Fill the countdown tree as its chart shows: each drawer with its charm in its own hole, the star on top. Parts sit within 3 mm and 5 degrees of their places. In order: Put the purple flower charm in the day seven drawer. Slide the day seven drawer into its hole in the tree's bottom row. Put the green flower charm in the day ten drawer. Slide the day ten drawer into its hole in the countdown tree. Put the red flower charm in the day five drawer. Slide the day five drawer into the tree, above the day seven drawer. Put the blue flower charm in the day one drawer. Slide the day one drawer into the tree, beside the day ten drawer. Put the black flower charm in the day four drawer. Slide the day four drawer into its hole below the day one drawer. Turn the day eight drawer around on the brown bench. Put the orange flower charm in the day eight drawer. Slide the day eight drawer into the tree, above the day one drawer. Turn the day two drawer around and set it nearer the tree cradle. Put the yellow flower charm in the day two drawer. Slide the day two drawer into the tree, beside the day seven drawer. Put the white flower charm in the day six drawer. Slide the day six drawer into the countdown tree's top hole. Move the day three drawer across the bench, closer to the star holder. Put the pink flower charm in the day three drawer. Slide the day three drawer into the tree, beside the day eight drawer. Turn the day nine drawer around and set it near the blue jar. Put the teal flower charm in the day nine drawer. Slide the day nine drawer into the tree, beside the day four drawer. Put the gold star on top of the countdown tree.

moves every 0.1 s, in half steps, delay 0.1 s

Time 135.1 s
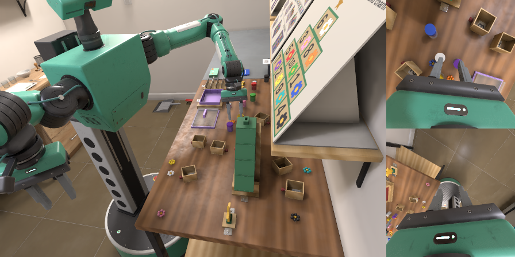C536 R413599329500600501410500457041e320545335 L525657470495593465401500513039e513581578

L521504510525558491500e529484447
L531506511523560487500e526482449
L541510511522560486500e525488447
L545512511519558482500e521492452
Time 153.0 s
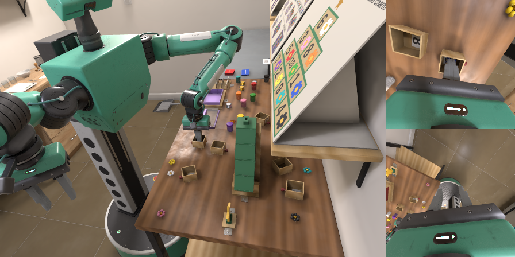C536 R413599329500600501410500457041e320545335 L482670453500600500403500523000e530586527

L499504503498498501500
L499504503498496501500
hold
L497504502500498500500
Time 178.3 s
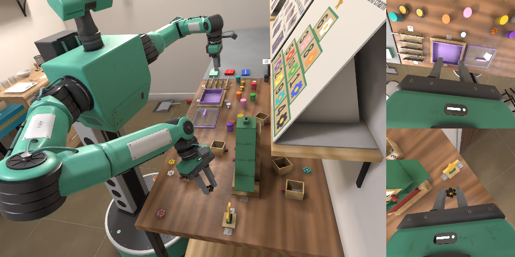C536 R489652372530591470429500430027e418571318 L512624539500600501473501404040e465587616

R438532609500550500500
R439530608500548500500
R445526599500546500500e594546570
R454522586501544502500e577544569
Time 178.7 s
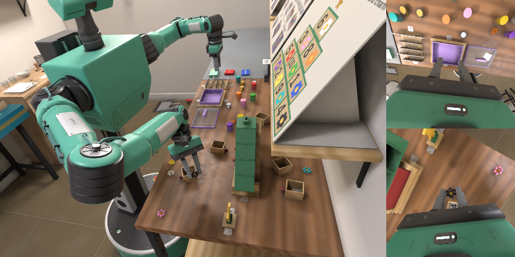C536 R476659395516590461408500461027e439579330 L513624539500600501473501404040e465587616

R468514557503536501500e547534546 Le503500498
R482510527502526499500
R492504506500514500500
hold
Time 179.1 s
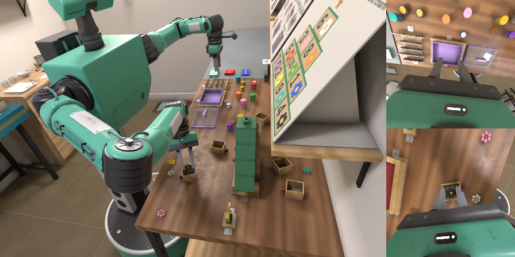C536 R471662406507591458401500483027e451587340 L512624539500600501473500404040e465587616

hold
hold
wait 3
R496500498502500499500
R496502498
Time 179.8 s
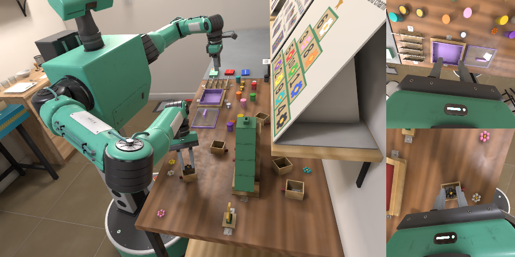C536 R471662406506591458401499485027e451587341 L512624539500600501473500404040e465587616

R496506498
R497508499
R497510499
R499510498
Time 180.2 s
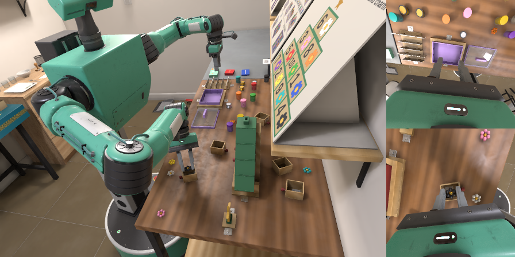C536 R470664406506591459401500485027e451588340 L512624539500600501473501404040e465587616

R499510498
R497508499
R497510499
R497510499
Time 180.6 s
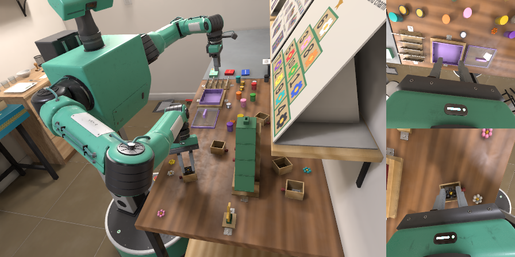C536 R470666406506591459401500485027e451589340 L512624539500600501473501404040e465587616

R497510499
R499508498
R499508498
R497510499
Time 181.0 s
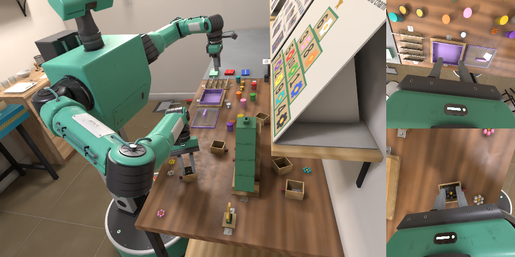C536 R470668406506591459401500485027e451591341 L512624539500600501473501404040e465587616

R497510499
R497506499499498498510
R497502499499498498506
hold
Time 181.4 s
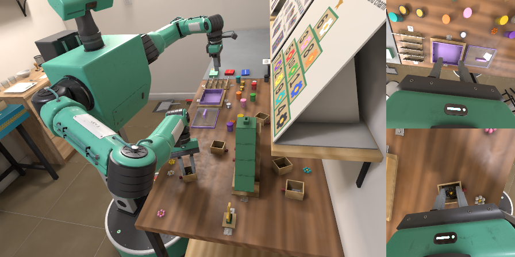C536 R470670406507591458401500484029e451592341 L512624539500600501473501404040e465587616

hold
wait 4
R497500499502502499494
hold
R499500498500500500500
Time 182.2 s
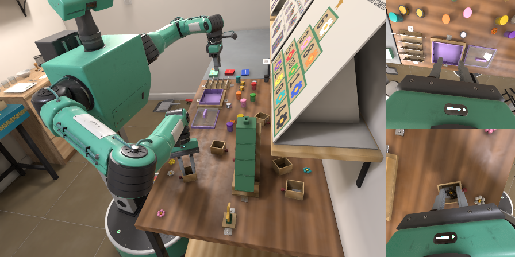C536 R470670406507591459401500485023e451592341 L512624539500600501473500404040e465587616

hold
hold
hold
R497482499 L498502482499500498526
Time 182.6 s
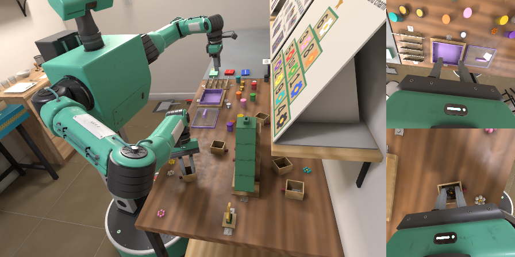C536 R470670406507591458401500485023e451592341 L512624539500600501473500404040e465587616

R497466499 L498506461
R496454491 L495516431499498498500
R493448476500500500517 L495524405
R486444447 L495530391499498498500
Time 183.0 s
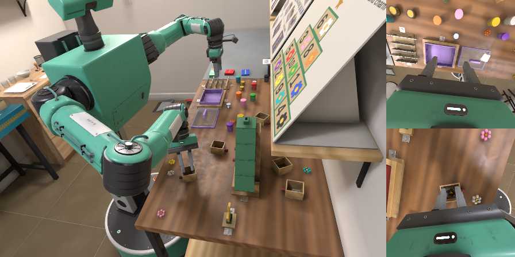C536 R470664405507591458401500485023e450588339 L512626531501600500474500404066e472584613

R480446420 L493534385499496496500
R476444406 L489534385498496494500e607462415
R474444400 L486536385497496492500e603466405
R472444401 L485538387496494491500e598476394
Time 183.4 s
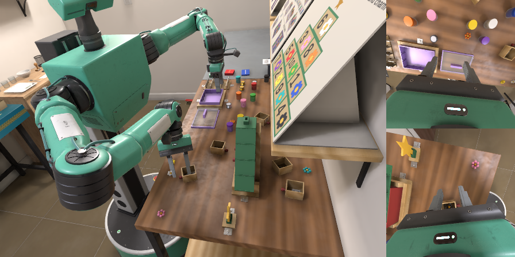C536 R467651387507591459401500484040e435579326 L511635503504600500476501403066e495575598

R470446400 L481540388496492491500e593484383
R465446401 L471540392496488486500e585492374
R459446402 L459540395495484482500e577502363
R452444407 L446536401494482477500e569508351
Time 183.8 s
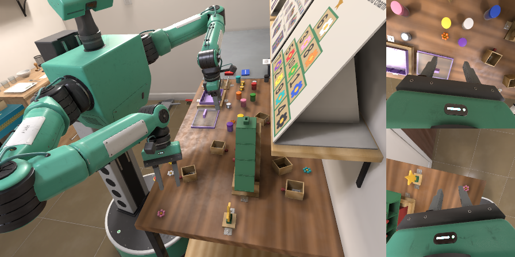C536 R461641368507591459401500484040e408571314 L508643482511599499482501402066e515571573

R447444413 L438532407496482476500e557512330
R439440418 L434526407497484478500e544518320
R434440422 L432522406497484481500e524520311
R434442429 L436516403498486482500
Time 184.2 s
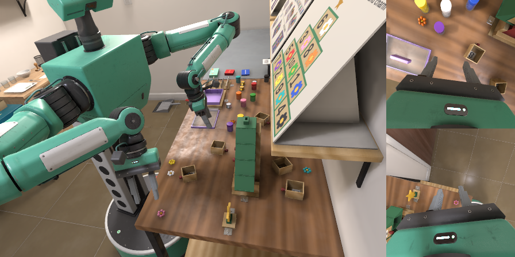C536 R448627345507591459401501484040e376570309 L494651458529596500497501400066e528573536

R439446440 L440512403499488484500
R452460457 L442514402498488487500e473522340
R471472474 L446512401498490487500
R488486489 L448510400498492487500
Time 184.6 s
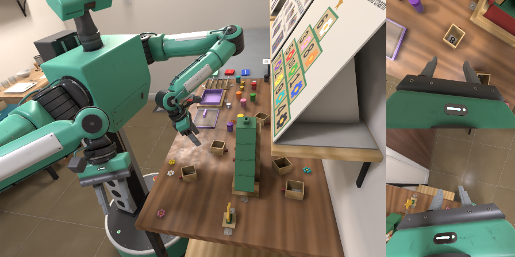C536 R437617333507591459401501484040e352576312 L481654436540591503507500400066e527578497

R497494499 L446510401499492488500
L447510403501492490500e438516385
L452508409499492491500e437510402
L466508434498496494500
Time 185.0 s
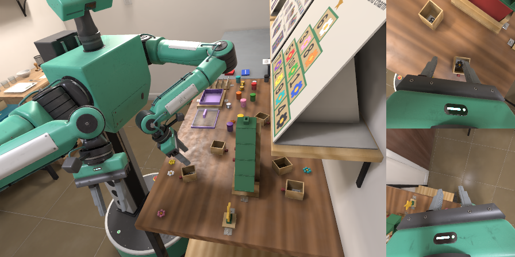C536 R436616332507591459401500484040e350576312 L470657413547588507514501401066e514583469

L480506463499498496500
L493502486
L498500497
hold
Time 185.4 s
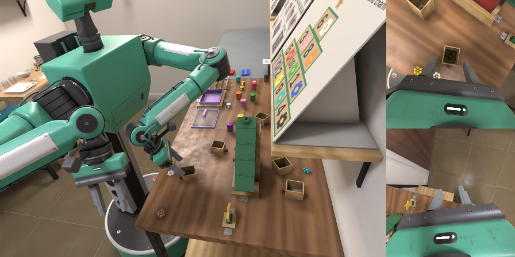C536 R436616332507591458401500485040e351577312 L466658406550586508516500401066e507585458

hold
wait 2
L501498504
R500496507 L502498506
hold
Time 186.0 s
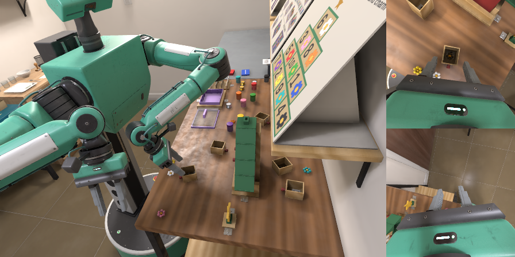C536 R436616332507591458401500485040e351577312 L466658406550586508516500401066e507585458

L501500504
hold
hold
R499498503 L499508503
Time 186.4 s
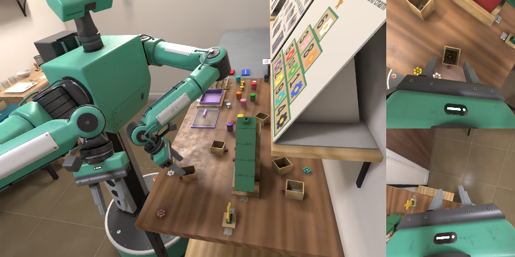C536 R436616333507591458401500485040e351576312 L466658406550586508516500401066e507585459

L501520502
L501534502
L501544502500502500500
L501536502
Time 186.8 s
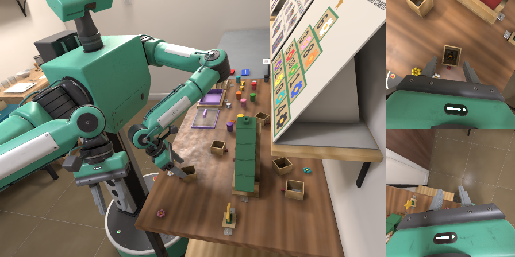C536 R436616333507591458401500485040e351576312 L466663406550586508516500401066e507587458

L499522503
hold
L498502501498500501460
L499500503498500501460
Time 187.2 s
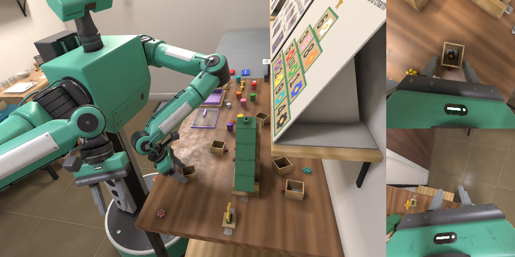C536 R436616333507591458401500484040e351576312 L466669406550586508515500401066e506591458

L499498503500500500460
L499498503500500500490
L499496503500500500490
L499482503500500500490e498484497
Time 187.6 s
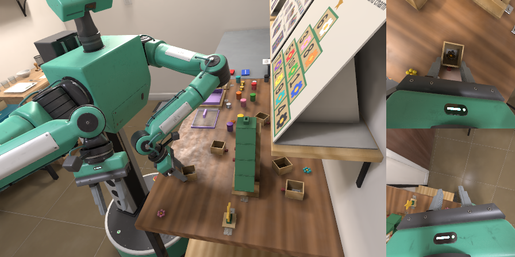C536 R436616333507591458401500484040e351576312 L466669406549587507515500401047e506591458

L506466498500502500500
L532460483501510497500
L566462468501518494500
L590458455500526493500
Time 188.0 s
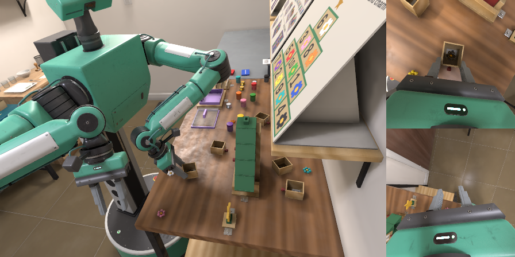C536 R436616333507591458401500484040e351576312 L469663404550586506512500401047e508586459

L598454449499534491500e519446528
Re500500500 L594452450498536489500e516444528
L582454453498532489500
L560466467498524494500
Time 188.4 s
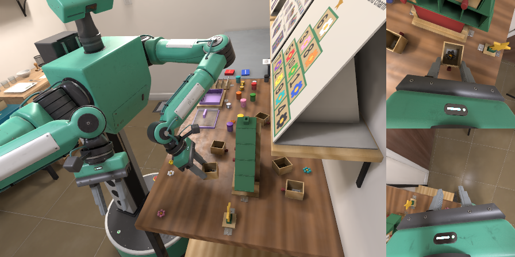C536 R436616333507591459401500484040e351577312 L490654393555583494489500401047e512575466

L538484482499514496500
L518490491
L503496498499502498500
hold
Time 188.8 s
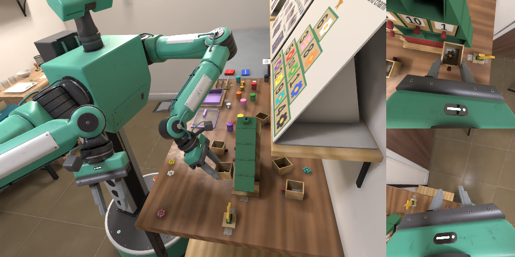C536 R436616333507591458401500484040e351576312 L500650388557581487477500403047e514572469

hold
hold
hold
L502500503
L504502502498500501500
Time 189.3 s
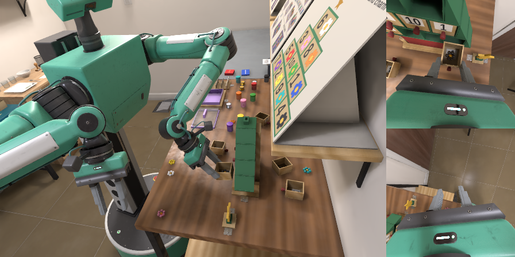C536 R436616333507591458401500485040e351576312 L500650388557581486476500403047e514572469

L506502501
L507500500497498499500
L507500500
L507500500
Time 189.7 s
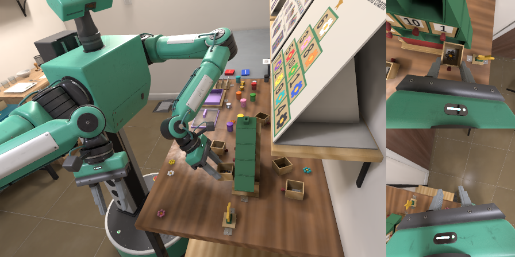C536 R436616333507591458401500485040e351576312 L501650388557581485477499403047e514572470

L508500502
L508500502
L508498502501500504500
L507496500501500509500
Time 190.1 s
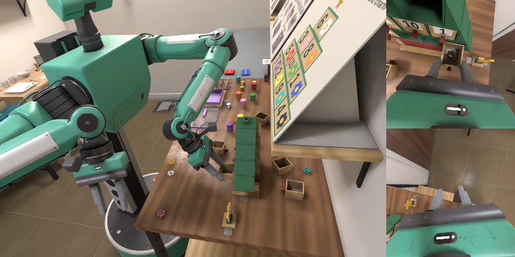C536 R436616333507591458401500485040e351576312 L503651387557581485477499403047e515573470

L508496502501500509500
L508496502503500508500
L507496500503500508500e502500503
L507496500501498509500e502500503
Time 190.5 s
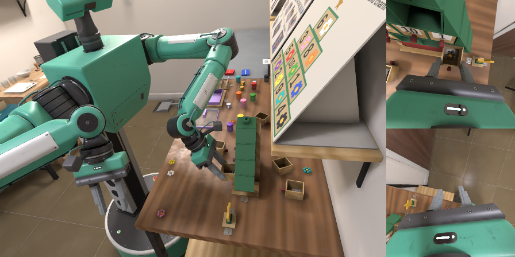C536 R436616333507591458401500485040e351576312 L504650387553584486476498403047e516573472

L508496502
L510498501
L510498501500500500500
L508498502
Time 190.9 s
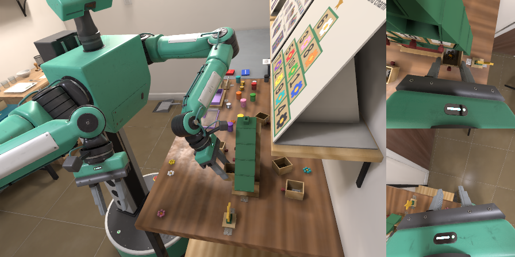C536 R436616333507591458401500485040e351576312 L506650386549586487477498403047e517573474

L508498502
L510498501
L510498501
L507498500
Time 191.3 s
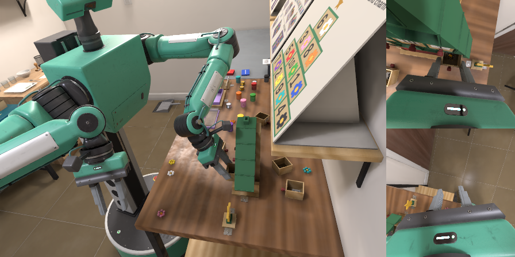C536 R436616333507591458401500484040e351576312 L508650386548587487477498403047e517573474

L507498500
L507498500500500500510
L506498501
hold
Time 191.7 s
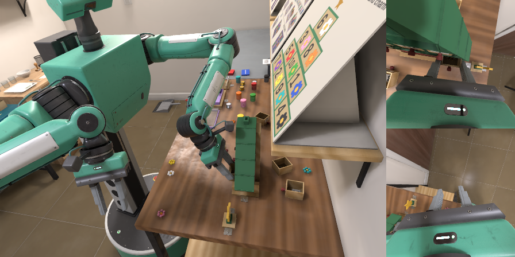C536 R436616333507591458401500484040e351576312 L510650385549587487477498403049e517573474

hold
hold
L495500503
L491500504
L487500506
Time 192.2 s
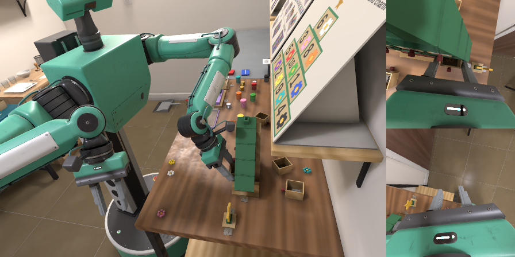C536 R436616333507591458401500484040e351576312 L511650385548587487477498403057e517574474

L487500506
L489500505
L491500504
L489500505
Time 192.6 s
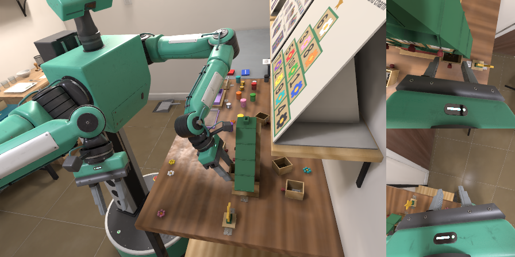C536 R436616333507591458401500485040e351576312 L508650386548587487477498403057e517574474

L489500505
L489500505e497496495
L491500504
L493498504
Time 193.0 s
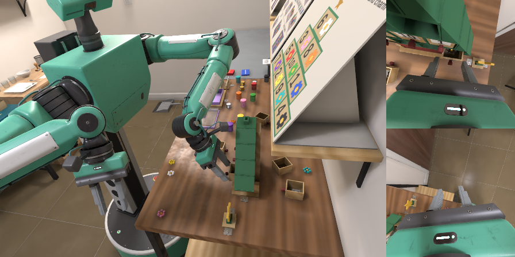C536 R436616333507591458401500485040e351576312 L506651386548587487477499403057e517574473

hold
hold
L499498503500500500469
hold
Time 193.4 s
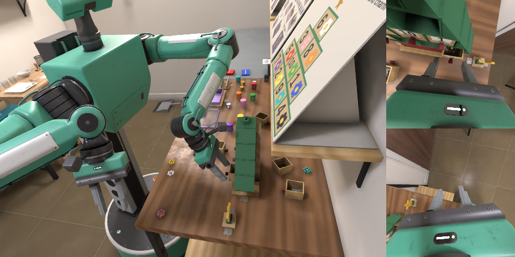C536 R436616333507591458401500485040e351576312 L505651387548587487477499403057e517573473

hold
hold
L501498502
L504498502
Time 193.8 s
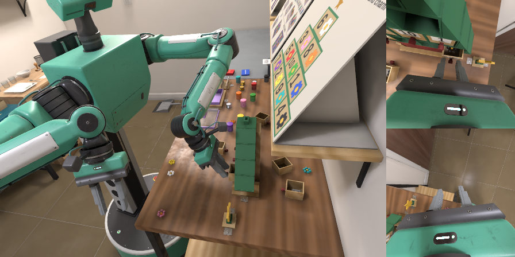C536 R436616333507591458401500484040e351576312 L505651386548587487477499403026e517573473

L507498500
L510498501
L510498501
L510498501
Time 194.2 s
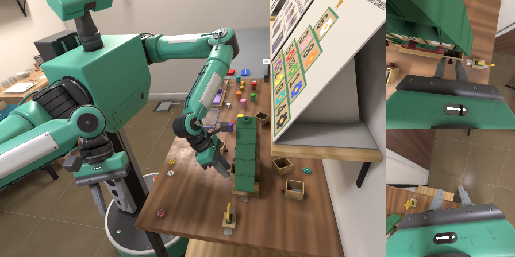C536 R436616333507591458401500484040e351576312 L507651386548587487477499403026e517573473

L509498499
L509498499
L510498501
L510498501
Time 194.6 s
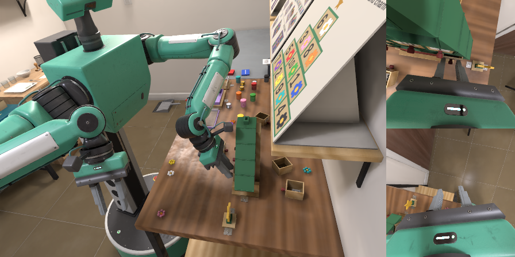C536 R436616333507591458401500484040e351576312 L509651385548587487477499403026e517574474

L509498499
L509498499
L508498502
L506498501
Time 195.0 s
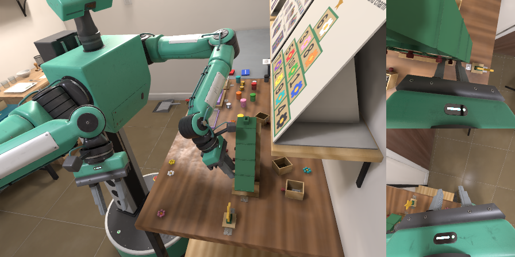C536 R436616333507591458401500484040e351576312 L511651385548587487477499403026e517574474

hold
hold
L492498506
L477498513502500499500
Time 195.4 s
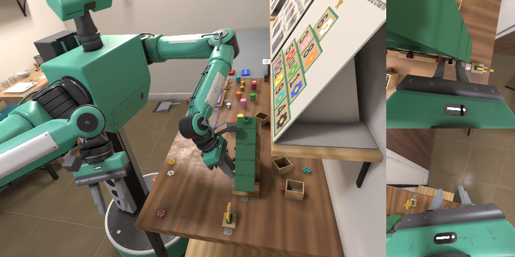C536 R436616333507591458401500485040e351576312 L511651385548587487477499403026e517574474

L469500523504502502500e499496498
L469502537504502509538e508496516
L478510565504504517500e525502548
L486518591506506523500e538510578
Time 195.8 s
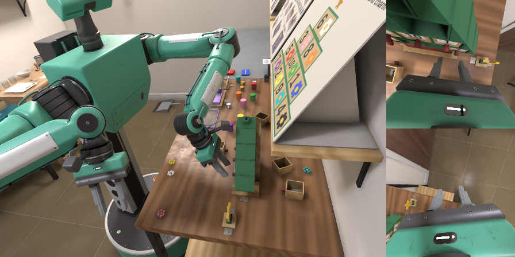C536 R436616332507591459401500484040e351576312 L505652391544589489476500403051e518573476

L490522608507508529500e540516596
L490522615510508534500e538520607
L491520616512508536500e531520612
L493520615512508533500e524520612
